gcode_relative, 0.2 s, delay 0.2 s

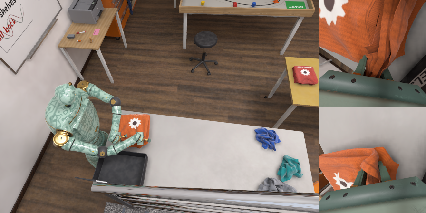R 571 -12 64, -5 33 -94, 15 -93 -34, 32. L 375 -40 68, -6 35 -94, 17 -92 -35, 32. Base. Camera 1005 -672 1766, -17 51 -85, 98 18 -9

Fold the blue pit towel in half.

T1 G91 G1 X1.5 Y-7.7 Z2.2 A-1.5 B-0.2 C0.0 S32.2
T2 G91 G1 X1.1 Y-6.8 Z1.2 A-1.4 B-0.1 C0.0 S32.3
